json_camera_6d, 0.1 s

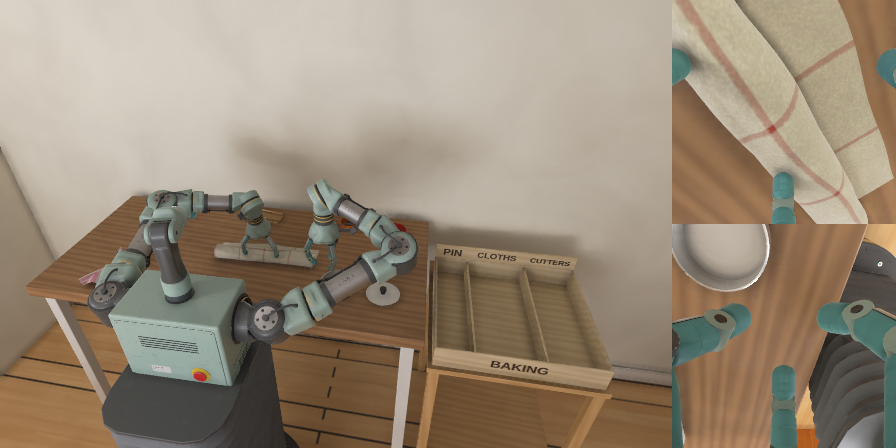R -33 115 1343, 2 84 55, -51 48 -72, 49, tips 0 -32 146, 28 16 147, -28 16 146. L -280 85 1646, 6 66 75, 16 -74 65, 124, tips 0 70 146, 61 -35 146, -60 -35 147. Base. Camera 1880, -2 -83 -55
{"right": {"position": [-0.033, 0.115, 1.343], "rotation": [0.862, 0.264, -0.432, -0.507, 0.478, -0.718], "gripper": 0.049, "thumb": [0.000, -0.032, 0.146], "index": [0.028, 0.016, 0.147], "middle": [-0.028, 0.016, 0.146]}, "left": {"position": [-0.280, 0.085, 1.646], "rotation": [-0.986, -0.076, 0.151, 0.157, -0.744, 0.649], "gripper": 0.124, "thumb": [0.000, 0.070, 0.146], "index": [0.061, -0.035, 0.146], "middle": [-0.060, -0.035, 0.147]}, "base": [0.000, 0.000, 0.000]}

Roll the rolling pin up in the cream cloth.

{"right": {"position": [-0.033, 0.116, 1.343], "rotation": [0.862, 0.265, -0.432, -0.506, 0.478, -0.718], "gripper": 0.049, "thumb": [0.000, -0.032, 0.146], "index": [0.028, 0.016, 0.147], "middle": [-0.028, 0.016, 0.146]}, "left": {"position": [-0.279, 0.076, 1.652], "rotation": [-0.985, -0.077, 0.152, 0.158, -0.745, 0.648], "gripper": 0.124, "thumb": [0.000, 0.070, 0.146], "index": [0.061, -0.036, 0.147], "middle": [-0.061, -0.035, 0.147]}, "base": [0.000, 0.000, 0.000]}
